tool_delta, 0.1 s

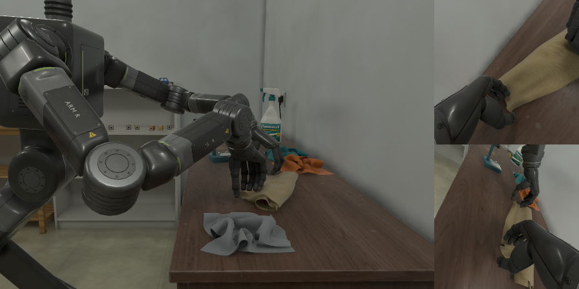R 67 278 869, 0 100 0, 44 0 90, 41, tips 15 19 124, 21 75 125, 4 75 125, -13 75 122, -27 77 109. L 154 280 1076, 1 100 0, -95 1 33, 41, tips 15 -19 124, 21 -75 126, 4 -75 125, -13 -75 122, -27 -77 110. Base. Camera 1108, 0 18 98, 100 -1 0

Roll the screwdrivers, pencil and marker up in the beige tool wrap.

R499499483500501506525t500488500i500512500m500513500r500513500l501510500 L501501484499501500529t500516500i500484500m500484500r500486500l500487499 B500500500
